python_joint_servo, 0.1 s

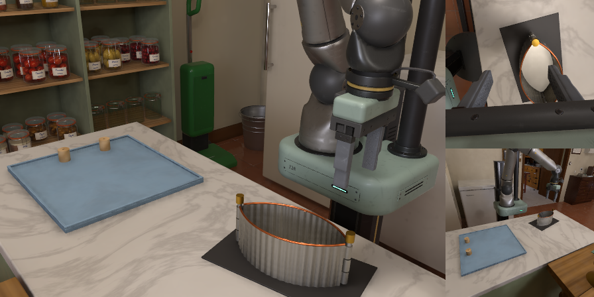R joints 12 22 66 113 -24 60 -31, 358 284 188, 1 -2 -100, 99 11 1, 77. Torso joints 447. Camera 908 623 484, -59 -70 -39, -77 64 1
arm.servo_j([0.215, 0.379, 1.147, 1.980, -0.426, 1.050, -0.548])
arm.gripper.move(0.077)
torso.move(0.447)

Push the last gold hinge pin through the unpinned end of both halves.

arm.servo_j([0.267, 0.334, 1.186, 1.995, -0.378, 1.063, -0.582])
